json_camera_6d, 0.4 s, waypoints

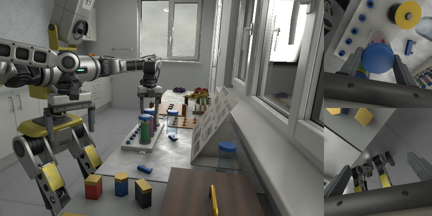R -271 73 664, -3 97 24, -72 15 -67, 110. L -61 17 1061, -3 97 24, 97 -3 24, 58. Base. Camera 420, 3 -97 -24
{"right": {"position": [-0.271, 0.073, 0.664], "rotation": [0.690, 0.196, -0.697, -0.724, 0.145, -0.675], "gripper": 0.110}, "left": {"position": [-0.061, 0.017, 1.061], "rotation": [-0.241, -0.240, 0.940, 0.970, -0.029, 0.241], "gripper": 0.058}, "base": [0.000, 0.000, 0.000]}

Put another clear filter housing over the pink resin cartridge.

{"right": {"position": [-0.270, 0.073, 0.664], "rotation": [0.690, 0.197, -0.697, -0.723, 0.145, -0.675], "gripper": 0.110}, "left": {"position": [-0.061, 0.018, 1.060], "rotation": [-0.196, -0.241, 0.951, 0.980, -0.018, 0.197], "gripper": 0.048}, "base": [0.000, 0.000, 0.000]}
